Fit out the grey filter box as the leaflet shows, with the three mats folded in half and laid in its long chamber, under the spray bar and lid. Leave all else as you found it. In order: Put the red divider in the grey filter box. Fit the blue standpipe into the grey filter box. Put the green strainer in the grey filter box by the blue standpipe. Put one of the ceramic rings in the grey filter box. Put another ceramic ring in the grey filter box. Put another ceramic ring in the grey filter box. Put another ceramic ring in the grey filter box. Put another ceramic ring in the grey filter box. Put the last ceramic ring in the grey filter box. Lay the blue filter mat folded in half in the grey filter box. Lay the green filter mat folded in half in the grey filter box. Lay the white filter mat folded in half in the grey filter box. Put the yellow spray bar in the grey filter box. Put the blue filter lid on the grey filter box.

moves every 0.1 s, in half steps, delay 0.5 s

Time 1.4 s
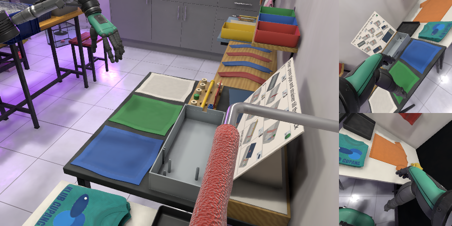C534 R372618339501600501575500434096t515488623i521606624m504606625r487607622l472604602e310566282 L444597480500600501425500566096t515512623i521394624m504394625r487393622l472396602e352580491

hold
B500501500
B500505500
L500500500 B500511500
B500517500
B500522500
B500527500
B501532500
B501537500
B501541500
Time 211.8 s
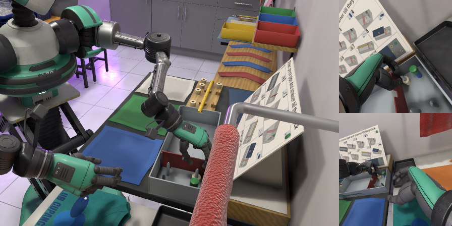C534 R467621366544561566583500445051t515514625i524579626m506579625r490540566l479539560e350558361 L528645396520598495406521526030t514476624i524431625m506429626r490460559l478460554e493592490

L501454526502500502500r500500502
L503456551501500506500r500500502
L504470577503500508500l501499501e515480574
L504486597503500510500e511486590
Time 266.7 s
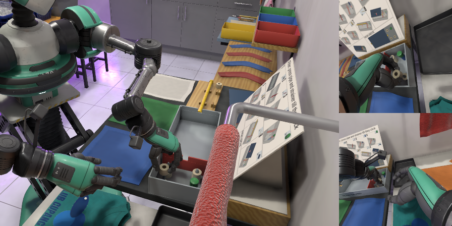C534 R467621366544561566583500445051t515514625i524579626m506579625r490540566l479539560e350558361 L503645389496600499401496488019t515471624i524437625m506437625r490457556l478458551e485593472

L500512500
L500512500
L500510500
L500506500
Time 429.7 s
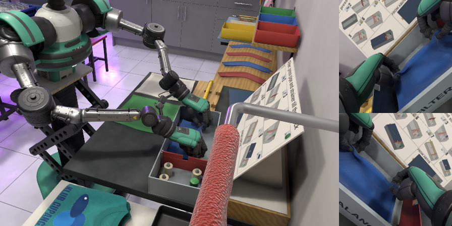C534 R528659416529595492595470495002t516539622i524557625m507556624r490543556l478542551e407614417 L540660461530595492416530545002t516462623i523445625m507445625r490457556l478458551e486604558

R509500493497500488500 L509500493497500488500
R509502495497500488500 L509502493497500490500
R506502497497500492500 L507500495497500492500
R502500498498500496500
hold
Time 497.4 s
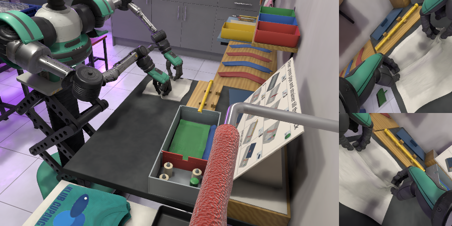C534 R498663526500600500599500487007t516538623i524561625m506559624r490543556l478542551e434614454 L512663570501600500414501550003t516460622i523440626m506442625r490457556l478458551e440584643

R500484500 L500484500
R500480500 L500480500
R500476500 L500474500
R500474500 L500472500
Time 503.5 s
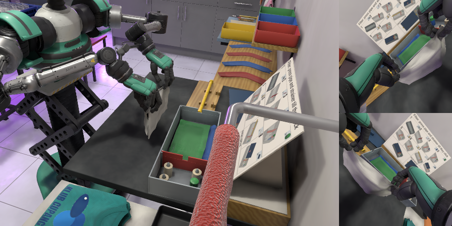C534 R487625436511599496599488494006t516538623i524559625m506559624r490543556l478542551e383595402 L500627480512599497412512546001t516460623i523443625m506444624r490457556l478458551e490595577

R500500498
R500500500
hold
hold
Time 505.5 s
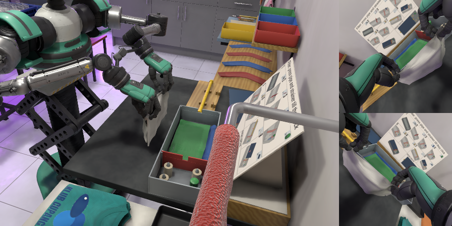C534 R486626428512599496599488494006t516538623i524559625m506559624r490543556l478542551e378595401 L499627472513599496412513546001t516460623i523443625m506444624r490457556l478458551e490595568

R506500499500500498500 L506500499
R514502497 L514502497500500498500
R524504496498500498500 L524504496
R533506495498500498500 L531506495500500498500
R535508495e526500505 L535506493498500498500
R535508495498498496500 L535508493498500496500
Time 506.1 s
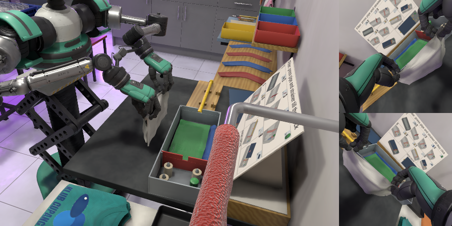C534 R486626428512599496599488494006t516538623i524559625m506559624r490543556l478542551e378595401 L499627472513599496412513546001t516460623i523443625m506444624r490457556l478458551e490595568

R533506493 L535508493
R533510493498500496500 L533508493498498496500
R533512493m500495498 L531510491e500498496
R533512493500500496500 L531512491498500496500
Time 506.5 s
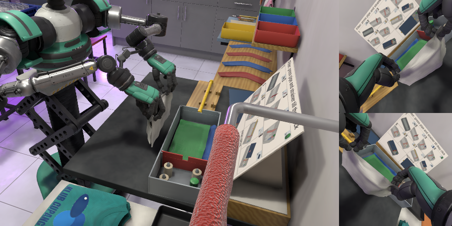C534 R492627427514599496599486494006t516538623i524559625m506559624r490543556l478542551e383596402 L504628471514599497412514546001t516460623i523443625m506444624r490457556l478458551e490595568

R531512493 L533512491
R531514491498500496500m499495498 L531514493
R531516493 L531514493498500496500
R529516493498500496500 L529516493
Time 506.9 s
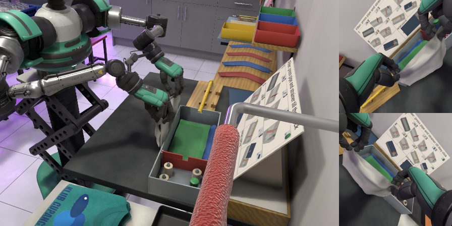C534 R499628425516599495599484494006t516538623i524559625m506559624r490543556l478542551e388597404 L511630470517599496412517545001t516460623i523443625m506444624r490457556l478458551e490596568

R529518493498500496500 L529518493498500496500
R527520493498500496500 L529518493
R527520493498500496500 L527520493498500496500
R527522493 L527522493
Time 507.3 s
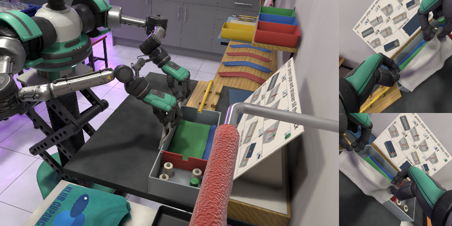C534 R505631424518598495598482495006t516538623i524559625m506559625r490543556l478542551e392598405 L517632468518598495413518545001t516460623i523443625m506444624r490457556l478458551e489596567

R527522495498500496500 L527522493498500496500
R527522495 L527522493
R527522493498500496500e517504510 L527522493498500496500e499502492
R527522493499500494500 L527522493498500496500
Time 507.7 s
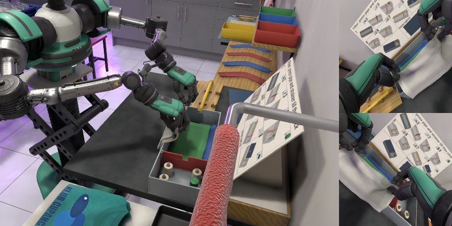C534 R511635422520598494598480495006t516538623i524559625m506559625r490543556l478542551e396600407 L523636467520598495413520545001t516460623i523443625m506444624r490457556l478458551e489598566

R527520493 L527520493498500496500
R525520494500500496500 L525520494498500496500
R520516496500500496500 L523516494498500496500
R517512496498500496500 L517510496
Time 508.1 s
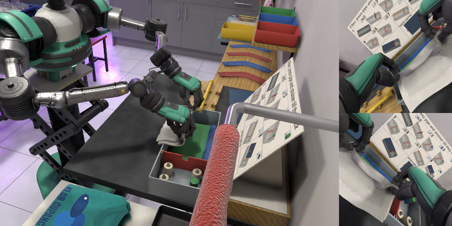C534 R517640420522597493597478495006t516538623i524559625m506559625r490543556l478542551e401602409 L530641465523597494414523545001t516460622i523443625m506444624r490457556l478458551e489600564

L508504499
L502500500500500498500
hold
hold
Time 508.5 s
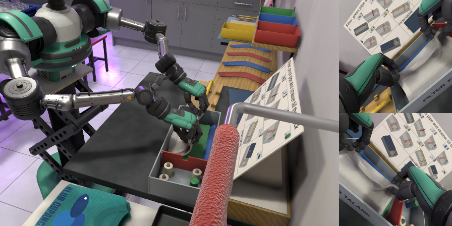C534 R522644419524597493597475495006t516538623i524559625m506559625r490543556l478542551e404604411 L535645463525597493414525545001t516460622i523443625m506444624r490457556l478458551e488601562

R500500500
R504502498 L502502498
R506504499500500498500 L504504496498500498500
R506506499500500496500 L506508497
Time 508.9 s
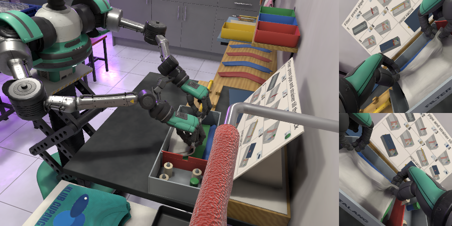C534 R525646418526596493596474495006t516538623i524559625m506559625r490543556l478542551e405605412 L537647463526596493415526545001t516460622i523443625m506444624r490457556l478458551e488602562

R506508499 L508508497498500496500
R508508497498500496500 L508508499
R508508497 L508508499
R506508497498500498500 L508508499500500498500
R506508499498500498500 L506508497498500496500
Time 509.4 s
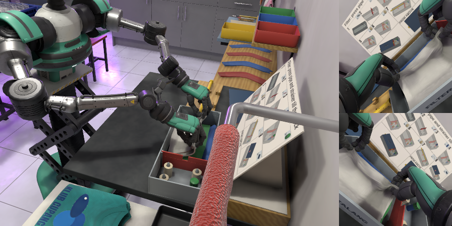C534 R525646418527596493596473495006t516538623i524559625m506559625r490543556l478542551e406605413 L538647462527596493415528545001t516460622i523443625m506444624r490457556l478458551e488602561

R506508499498500496500 L506508497498500496500
R508508497 L506508497498500496500
R508506497500500496500 L508506499498500496500
R508506499500500496500 L508506499498500496500
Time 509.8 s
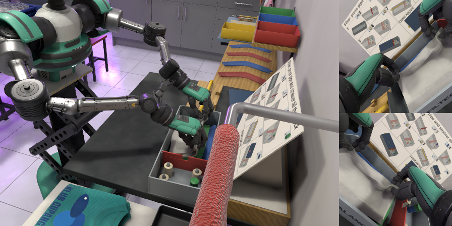C534 R527648417529595492596471495006t516538623i524559625m506559625r490543556l478542551e406606413 L539649462529596492415529545001t516460622i523443625m506444624r490457556l478458551e487603560

R506508499499500494500 L508508499498500496500
R508508499499500494500 L506508497498500496500
R506508497498500496500 L506508497499500494500
R508506499498500496500 L506508497
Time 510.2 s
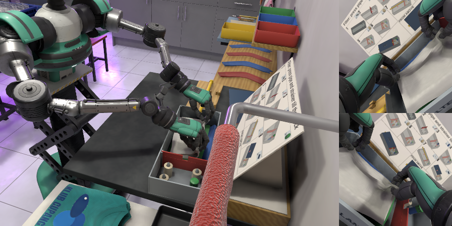C534 R528650416530595491595469496006t516538623i524559625m506559625r490543556l478542551e407607414 L541651461531595492416531544001t516460622i523443625m506444624r490457556l478458551e487604560

R506508499498500496500 L506508499498500496500
R506508499499500494500 L506508499498500496500
R504504498 L506506501
R502502500 L504502500500500498500
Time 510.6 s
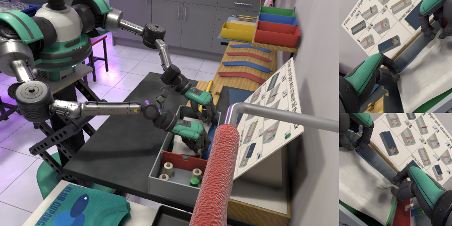C534 R530651416533594491594466496006t516538622i524559625m506559625r490543556l478542551e408608415 L543652461534594491417534544001t516460622i523443625m506444624r490457556l478458551e487605559

hold
hold
R500500500
Rt500503499i499496499m500498499r500499502l500499501 Lt500496499i499503499m500501499r500501502l500501501
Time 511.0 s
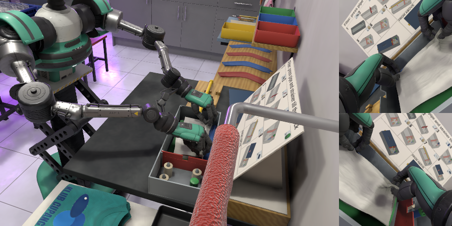C534 R532653416536593490593463496006t516539622i524559625m506559625r490543556l478542551e408610416 L544654460537592490418537544001t516460622i523443625m506444624r490457556l478458551e486607558

Rt500494501i500503500m500504500r500498507l501498505 Lt500506501i500496499m500495500r500501504l501502505
Rt500488502i500508500m500508500r500498506l500499505 Lt500512502i500491500m500490501r500502508l501503506
Rt500488502i500508500m500508500l501499507 Lt500513502i501490500m500491501l501502506
Rr500500502 Li500494501r500501505
Rr500500502l501499503 Lt499506500i500498500
Rt499497500r500500502 Lt499505500l500500501
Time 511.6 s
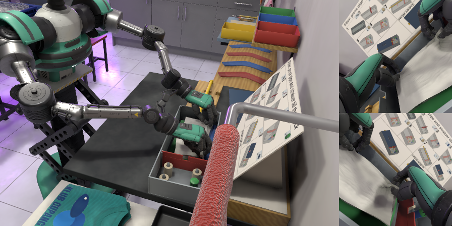C534 R532653415537592490593462496006t516538622i523560625m506559625r490542556l478541551e408610416 L545655460537592490419538544001t515460623i523443625m506444625r490458556l478458551e486607558

Rt499497500m501502501r500500502 Lr500500501
Rm501503501r500500502 L500500500m501499500
hold
Rm500503501
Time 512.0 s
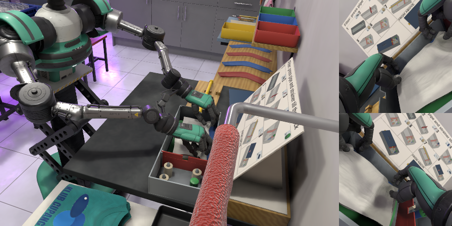C534 R532653415537592490593462496025t516527624i523568625m506566625r490540563l479539559e408610416 L545654460537592490419538544021t516471624i524434625m506435625r490460564l479461558e486607558

Lm500499500
Lt499501500
Lt499501500m500498500
Rm500503501 Lt499500501
hold
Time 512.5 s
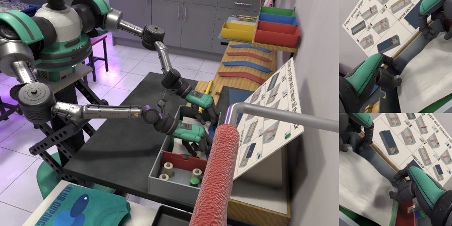C534 R532653415537592490593462496028t515525624i523568625m506567625r490540566l479539560e408610416 L545654460537592490419538544025t515474624i524434625m507434625r490460566l478461559e486607558

Rt499499501 Lm500499501
Lt500501500
R502494500 L500494500t500501500m499499501
R502490500t499500500m500503500 L500490500
R502486500 L502488500
R500486500 L502488500
R500486500t500500499m500504501 L500486500t500499500
R500486500 L500486502t500499500e504488502
R500488500t501500500m500499500 L500488502m501501499
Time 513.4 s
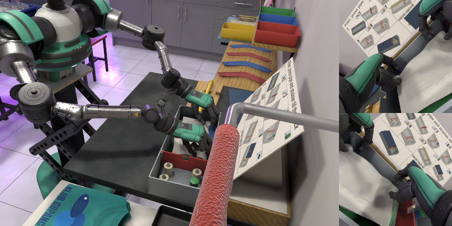C534 R532653416537592490593462496028t515525625i523568625m506567626r490540566l479539560e408610416 L545654460538592490419538544025t515473625i524434625m506433626r490460566l478461559e486607558

R500486500 L498488500
R498486500m500498499 L496488500
R498486500 L498486500
R498488502500500502500m500499500 L500486500
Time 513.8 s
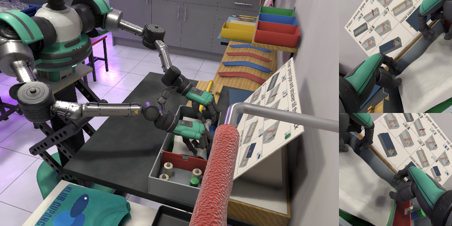C534 R532650416537592490593462496029t514526624i523568625m506570626r490540566l479539560e408609416 L545651460537592490419538544025t515473625i524434625m506433626r490460566l478461559e486606558

R498488502 L498486500500500502500
R498488502 L498488502
R498486500502500502500 L498488502502500502500
R498486500 L496488502
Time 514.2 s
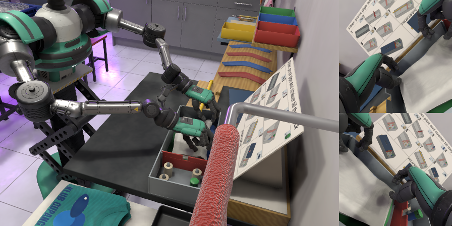C534 R532647415537592490593462496028t515525625i523568625m506568625r490540566l479539560e408608415 L545649460538592490419538544024t515473625i524434625m507434625r490460566l478461559e487604559

R498486500 L496486500500500502500
R496488500500500502500e500488496 L496486500500500502500
R496488500e500486496 L498486500
R496488502500500502500 L498488502500500502500
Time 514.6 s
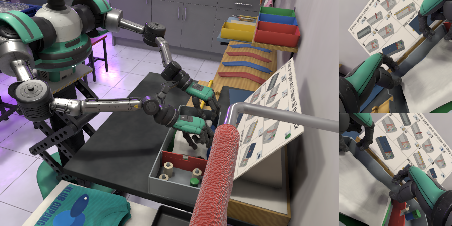C534 R532645416536593490593464496028t515525625i523568625m506568625r490540566l479539560e408607415 L544646460536593490418537544024t515473625i524434625m507434625r490460566l478461559e487603559

R498488502 L498488502
R498486502500500502500 L496488502502500502500
R498486502 L496486502502500502500
R498486502502500502500 L496488500
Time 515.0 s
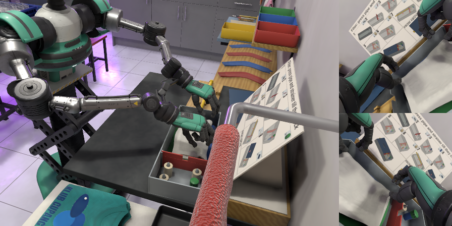C534 R531643416535593490593465496028t515525625i523568625m506568625r490540566l479539560e408605414 L544644460535593491418536544024t515473625i524434625m507434625r490460566l478461559e487602559

R498488500502500502500 L498488502500500502500
R498490500 L498490500
hold
hold
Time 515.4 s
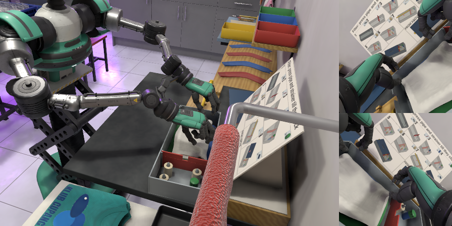C534 R531640416534594490594466496028t515525625i523568625m506568625r490540566l479539560e408604414 L543642461534594491417534544024t515473625i524434625m507434625r490460566l478461559e488601560

hold
R490496495500500502500 L500498516500498504500t500506499i500495500m500494500
R483492490502500502500 L503496534501498506500t500508499i500492500m500492500
R472486481504500502500 L506492557501496510500t500507500e509488547
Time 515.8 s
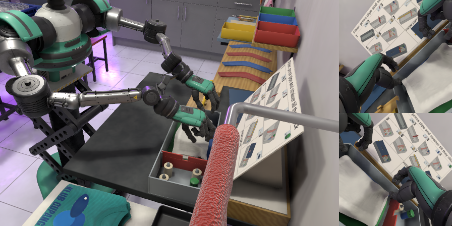C534 R530638416533594491594467496028t515525625i523568625m506568625r490540566l479539560e408603414 L543639461533594491417533544024t515473625i524434625m507434625r490460566l478461559e488600560

R464486478506498505500 L505490569501496514500
R458484474506498505500 L506490577500494516500
R458482474506498505500 L506492577500494516500
R458486474506498505500 L508496577503494514500
R458488476506500505500 L508498577503496514500
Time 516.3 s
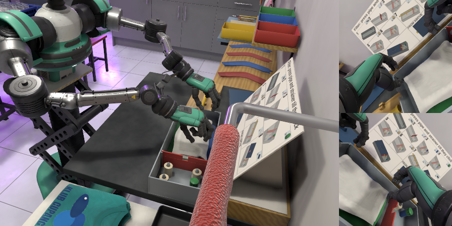C534 R528637415532594492595468495028t515525625i523568625m506568625r490540566l479539560e407602413 L543639465530595492416531544036t515479624i524428625m507427625r490460566l478461559e488600562

R458490476504500504500 L511504575503496514500e494490558
R458492474504500504500 L513506576503494512500
R458494474502500504500 L513508576503494510500
R458496476502500504500 L513512576503494508500
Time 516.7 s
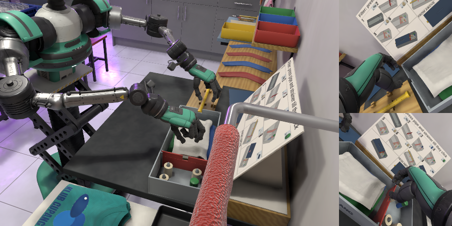C534 R520634410529596496595471495028t515525625i523568625m506568625r490540566l479539560e400601408 L544638480521598493411522540040t515481624i524426625m507426625r490460566l478461559e489598575

R456498476502500504500 L513512576503494508500
R456500476502500504500 L513514574503494510500
R456502476499500506500e463488490 L513516572505494511500
R456502476e465484490 L513522568505494509500
